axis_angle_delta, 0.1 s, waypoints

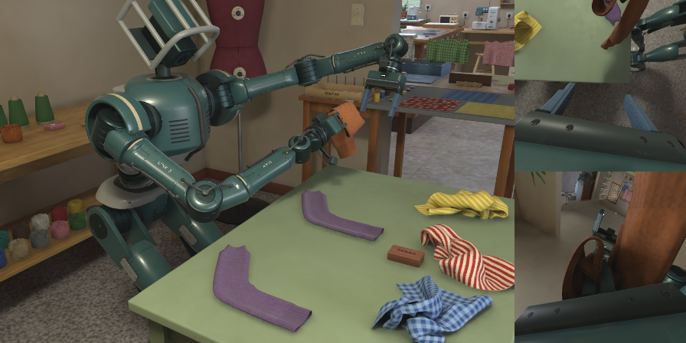R 498 250 1018, 28 90 33, -74 42 -53, 4. L 526 408 990, -8 -42 -91, -98 18 0, 88. Base. Camera 1035 -1054 1362, -51 78 -35, 84 54 -2

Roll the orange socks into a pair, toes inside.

right position: 0.0 -0.1 0.4; rotation: -0.34 -0.90 -0.28 8.8; gripper: 0.0
left position: 0.0 0.0 0.0; rotation: -0.87 0.47 -0.17 0.8
base: 0.0 0.0 0.0
